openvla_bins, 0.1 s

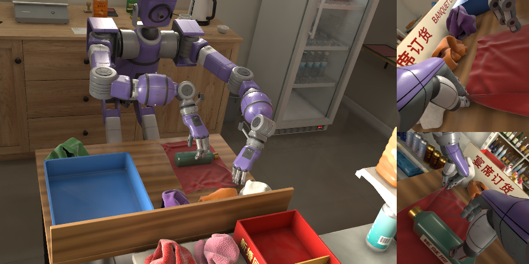R -7 66 1530, -16 84 52, 59 50 -64, 64, tips 15 8 124, 21 86 126, 4 86 126, -12 87 122. L 140 177 1508, -16 84 52, 49 -39 78, 0, tips 14 -39 125, 19 -50 125, 5 -48 126, -12 -46 122. Base. Camera 927, 16 -84 -52

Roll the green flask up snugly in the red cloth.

127 134 120 130 119 123 169 128 128 128 128 128 128 128 128 128 128 128 128 128 128 128 128 128 128 0 128 128 128 128 128 128 128 128 128 128 128 128 128 128 128
